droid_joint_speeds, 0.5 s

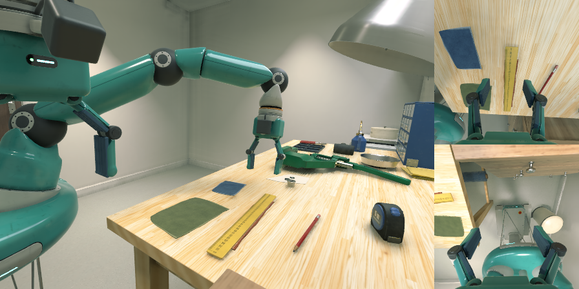R joints -39 47 70 -16 77 44, 479 83 985, 0 0 -100, 0 -100 0, 96. L joints 37 43 47 -9 83 -124, 492 557 898, 1 -15 -99, 100 5 0, 64. Torso joints 483. Camera 711 20 1068, -56 80 -19, 82 58 3

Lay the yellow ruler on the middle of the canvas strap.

[0.00, 0.00, 0.00, 0.00, 0.00, 0.00, 0.00, -0.03, -0.10, 0.05, 0.00, 0.05, 0.02, 0.33, 0.000]
